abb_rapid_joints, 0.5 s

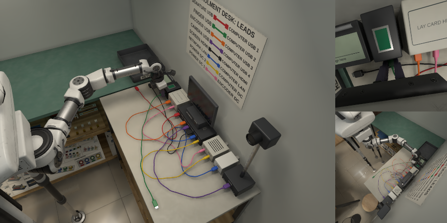R joints -60 94 87 68 -90 -84 -9, 852 273 32, 18 0 -98, 0 -100 0, 16. Torso joints 540. Base. Camera 444 -601 976, 30 59 -75, 89 -45 1
MoveAbsJ [-59.5,93.6,87.1,68.0,-90.5,-84.0,-8.7], vmax, fine, tool0;
g_MoveTo 15.8;
Set_torso [540.2];
Set_base [0.0,0.0,0.0];

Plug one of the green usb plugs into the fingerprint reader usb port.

MoveAbsJ [-59.6,93.6,87.1,68.3,-90.5,-84.0,-8.9], vmax, fine, tool0;
g_MoveTo 30.8;
Set_base [-0.3,-0.1,0.0];
